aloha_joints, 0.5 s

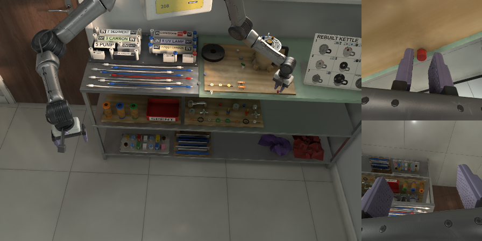R joints 33 62 -36 82 67 -87 8, 490 -539 365, 0 0 -100, 0 -100 0, 94. L joints -11 17 40 67 21 -70 80, 192 582 51, 0 0 -100, 81 59 0, 25. Torso joints 693. Base. Camera 1278 -337 1456, -57 17 -80, 26 97 2
[-0.199, 0.289, 0.699, 1.176, 0.371, -1.227, 1.394, 0.26, 0.578, 1.087, -0.627, 1.427, 1.173, -1.521, 0.144, 1.00, 0.693, 0.000, 0.000, 0.000]

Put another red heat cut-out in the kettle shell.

[-0.171, 0.298, 0.693, 1.087, 0.370, -1.167, 1.371, 0.26, 0.578, 1.087, -0.628, 1.427, 1.173, -1.521, 0.144, 1.00, 0.693, 0.000, 0.000, 0.000]
